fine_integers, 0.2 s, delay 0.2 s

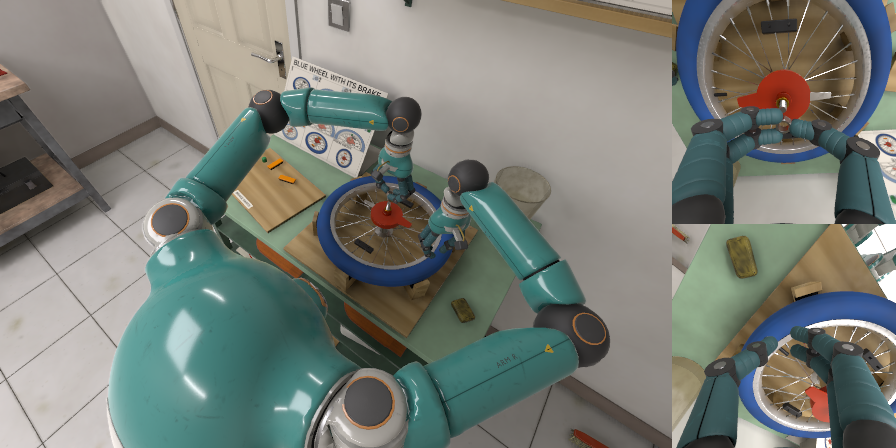R 490 -124 156, -1 0 -100, -77 64 1, 13, tips 0 -16 146, 12 15 147, -12 14 147. L 521 51 201, 0 -1 -100, 5 100 -1, 6, tips 0 14 129, 12 -9 131, -12 -8 131. Base. Camera -11 -248 820, 46 42 -78, 68 -74 0
48968,-12389,15550,13375,-28332,-97,1338,0,-1567,14569,1151,1515,14677,-1152,1448,14683,52055,5065,20085,824,31369,-116,558,0,1382,12946,1151,-932,13062,-1151,-842,13077,0,0,0

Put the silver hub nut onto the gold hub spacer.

48977,-12410,15553,13375,-28332,-97,1323,0,-1615,14550,1151,1526,14658,-1151,1497,14680,52086,5083,19071,831,31365,-124,0,0,1108,12779,1151,-432,12762,-1151,-567,12953,8,1,-3
